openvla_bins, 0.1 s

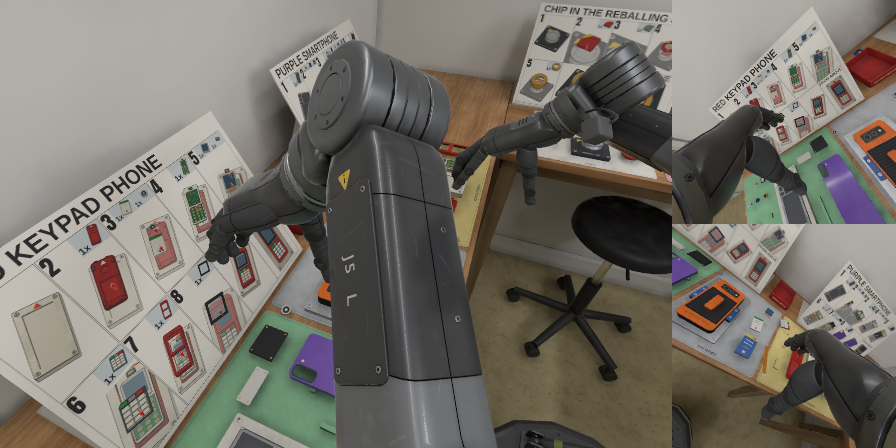R 264 -57 638, 1 75 66, -90 -28 33, 96, tips 15 -12 123, 21 106 124, 4 106 125, -13 107 122, -28 104 102. L -60 36 419, 1 75 66, 91 27 -33, 96, tips 15 12 123, 21 -106 124, 4 -106 125, -13 -107 122, -28 -104 102. Base. Camera 1358, -1 -75 -67

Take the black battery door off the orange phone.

128 128 128 128 128 128 255 128 128 128 128 128 128 128 128 128 128 128 128 128 128 128 128 128 128 128 128 128 255 128 128 128 128 128 128 128 128 128 128 128 128 128 128 128 136 128 130
